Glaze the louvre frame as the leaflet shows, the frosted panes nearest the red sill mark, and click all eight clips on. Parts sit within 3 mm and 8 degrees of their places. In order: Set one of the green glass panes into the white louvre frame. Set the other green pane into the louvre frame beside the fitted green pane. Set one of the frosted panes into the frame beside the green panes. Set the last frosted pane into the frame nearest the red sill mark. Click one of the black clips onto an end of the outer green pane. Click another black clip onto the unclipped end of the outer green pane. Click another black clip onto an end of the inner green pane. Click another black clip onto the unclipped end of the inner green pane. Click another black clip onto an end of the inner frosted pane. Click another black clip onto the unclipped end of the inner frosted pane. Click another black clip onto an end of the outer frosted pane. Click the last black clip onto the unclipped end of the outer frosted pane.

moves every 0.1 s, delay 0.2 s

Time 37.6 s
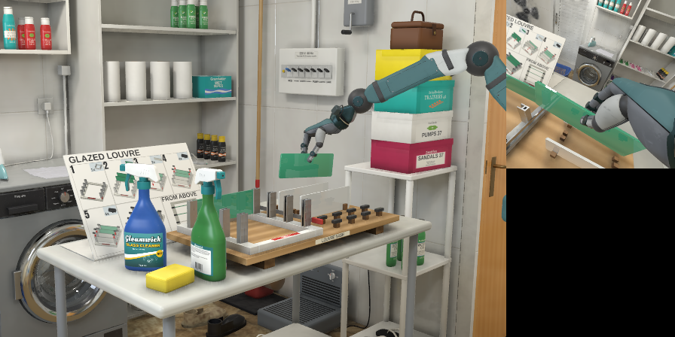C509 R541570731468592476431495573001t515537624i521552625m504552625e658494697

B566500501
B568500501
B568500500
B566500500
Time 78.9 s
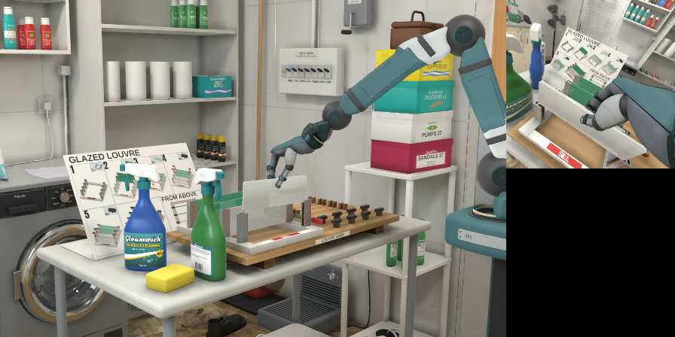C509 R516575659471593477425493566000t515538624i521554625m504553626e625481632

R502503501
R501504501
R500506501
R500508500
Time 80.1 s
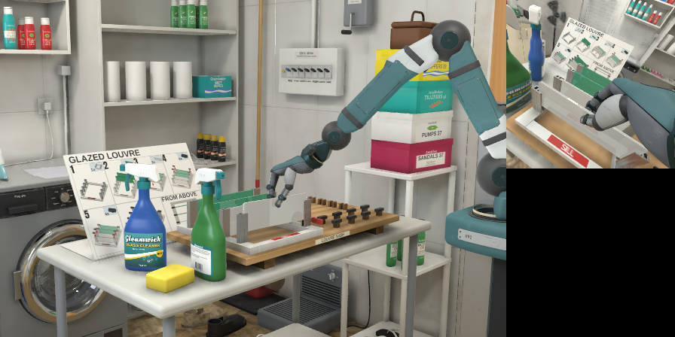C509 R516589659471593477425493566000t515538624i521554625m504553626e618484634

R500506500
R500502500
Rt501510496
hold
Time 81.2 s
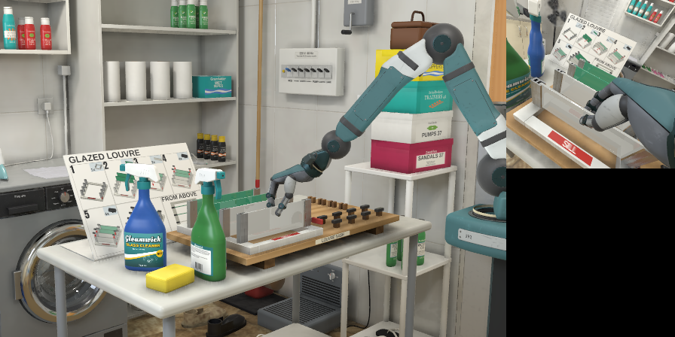C509 R516594659471593477425493566004t516536625i521556625m504554626e614486636

Rt500494500i500507500
hold
Rm500501500
hold
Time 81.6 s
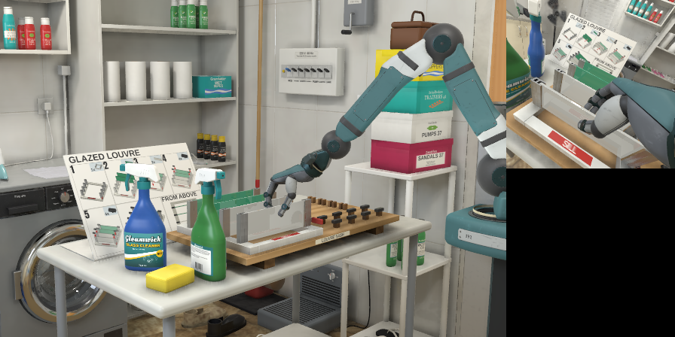C509 R516594659471593477425493566024t515527624i521565625m504566625e614486636

R500495500
R500486499
R500476499
R501472500
R501474507500501499500
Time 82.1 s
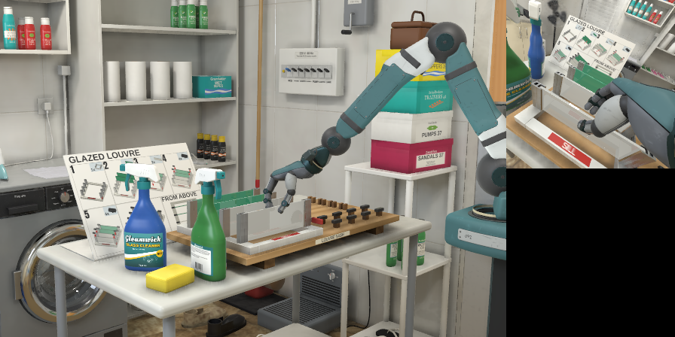C509 R516590658471593477425493566024t515527624i521566625m504566625e616485635

R501482518500503498500
R501491525501503498500
R502498524501503498500
R502500517
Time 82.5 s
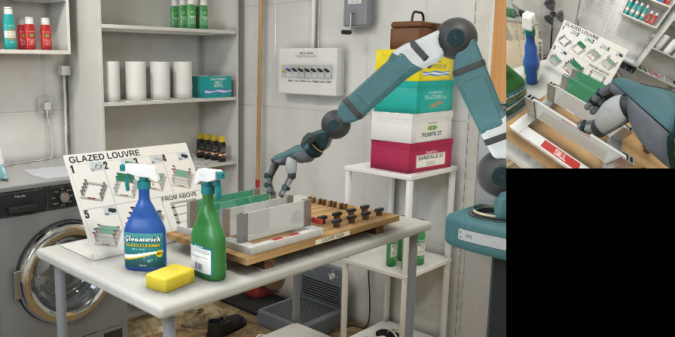C509 R517581663472593478427494568024t516527624i521566625m504566625e621482634

R501501508500501499500
hold
hold
hold
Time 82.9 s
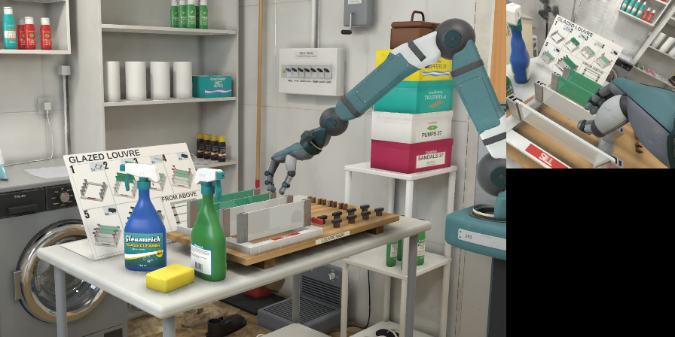C509 R517581669473594479429495570024t515527624i521566625m504566625e621483636

B497500500
B487500500
B472500500
B458500500
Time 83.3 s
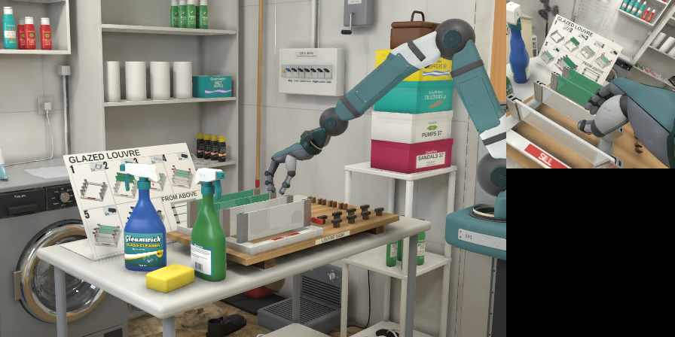C509 R517581669473594479429495570024t515527624i521566625m504566625e621483636

B448500500
B441500501
B438500501
B439500500
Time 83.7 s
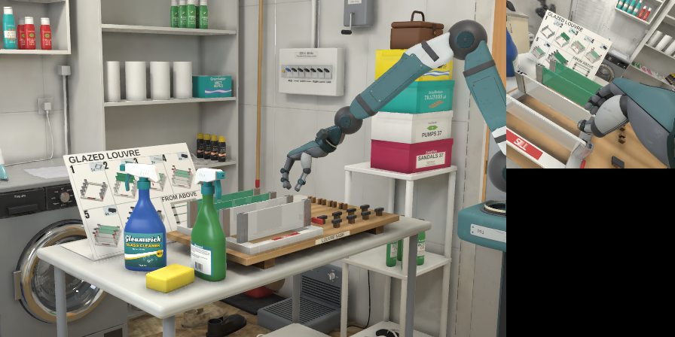C509 R530581682473594479429495570024t515527624i521566625m504566625e632483647

B445500500
B455500500
R499500499 B467500500
B481500500
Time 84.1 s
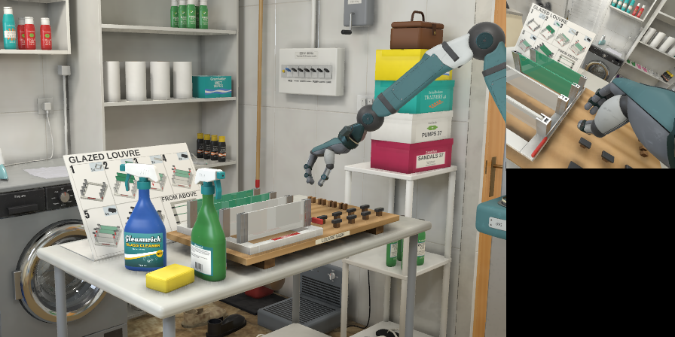C509 R548581699473594479429495570024t515527624i521566625m504566625e650483664

hold
hold
hold
hold
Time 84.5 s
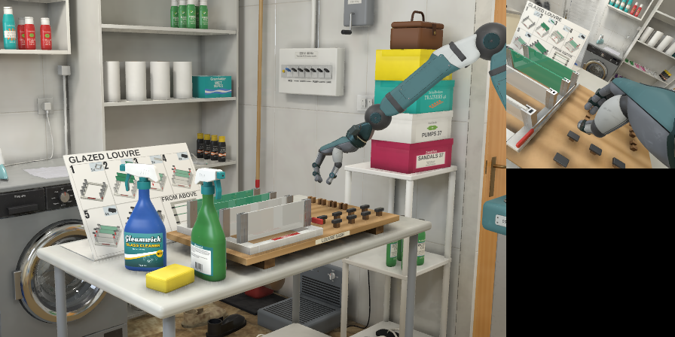C509 R552581704473594479429495570024t515527624i521566625m504566625e656483671

hold
hold
R500510500
R500521500
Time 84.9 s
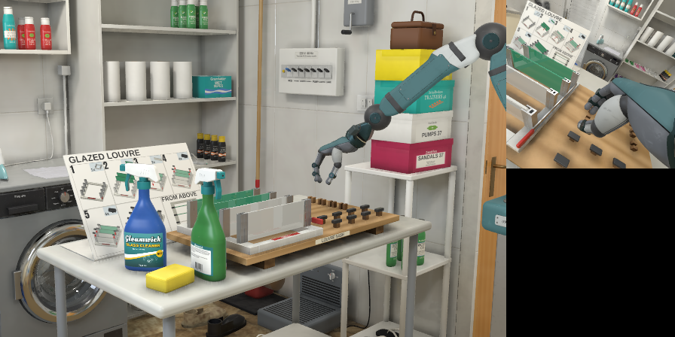C509 R552581704473594479429495570024t515527624i521566625m504566625e656483671

R499532500
R499538500
R500539500
R500536500
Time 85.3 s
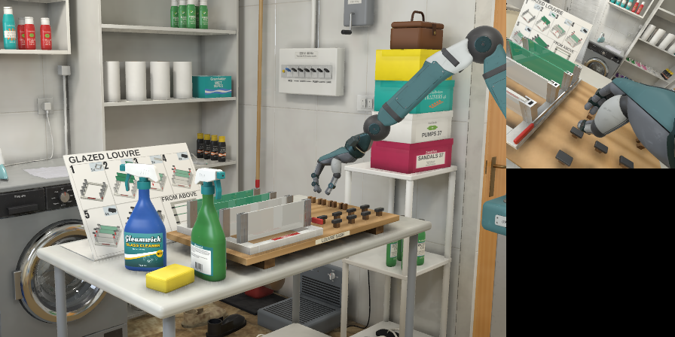C509 R552591704473594479429495570024t515527624i521566625m504566625e652485673

R500528500
R500520500
R501515500
R501513500
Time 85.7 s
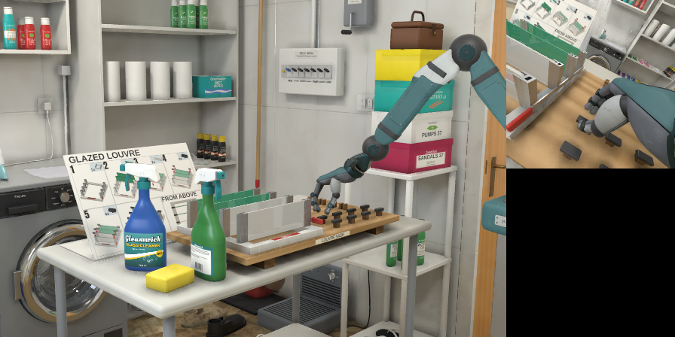C509 R552604704473594479428495570024t515527624i521566625m504566625e643490676

R500508500
hold
hold
Rt500505500i500496500m500495500
